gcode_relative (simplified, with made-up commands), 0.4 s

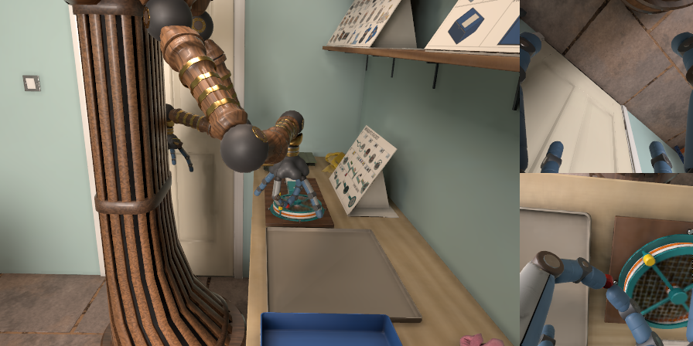R 433 -122 86, 0 0 -100, 64 77 0, 9, tips 0 -14 163, 135 0 167, 0 14 163, -129 0 170. L -117 518 1, 0 0 -100, 0 -100 0, 195, tips 0 110 179, 110 0 179, 0 -110 179, -110 0 179. Base. Camera 337 -1375 611, 0 95 -31, 100 1 2

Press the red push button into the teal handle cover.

T1 G91 G1 X14.8 Y88.5 Z1.1 A0.0 B0.0 C0.0 S0.0
T1 M100 (index) -3.4 0.0 1.2
T1 M100 (ring) -2.0 0.0 -1.4
T2 G91 G1 X0.1 Y0.5 Z-0.3
